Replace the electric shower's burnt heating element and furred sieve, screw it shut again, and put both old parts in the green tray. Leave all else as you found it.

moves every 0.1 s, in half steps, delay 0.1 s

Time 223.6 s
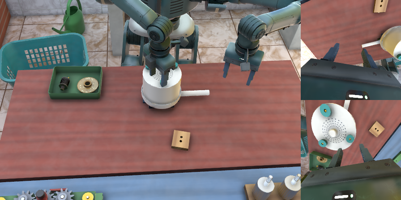C552 R508712442500600500560500420057e451630482 L577709441500600500409500542070e633668487

R407494446
R407494446e437524496
R407494446e439530496
R409496445e445534494
R409494445e448538496
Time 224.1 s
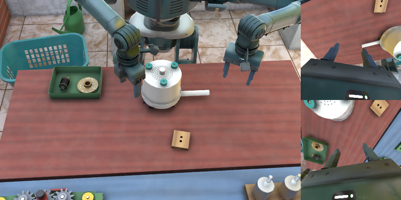C552 R482709427500600500560500420070e433637481 L577709441500600500409500542070e634668487

R419494453e460532495
R434496464
R459498475
R481498488
hold
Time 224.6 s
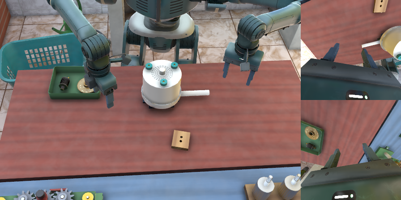C552 R465708418500600501560501420070e426642481 L577708441500600500409500542070e633668487

hold
hold
hold
hold
hold
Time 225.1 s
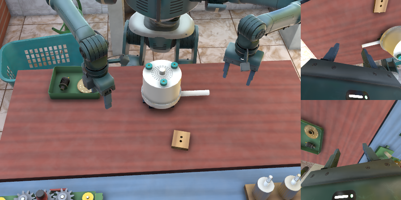C552 R465708418499600500560501420070e426642481 L577709441500600500409500542070e634668487

hold
hold
hold
hold
hold
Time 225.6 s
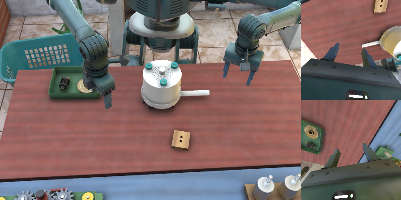C552 R465708418499600500560501420070e426642481 L577709441500600500409500542070e634668487

done
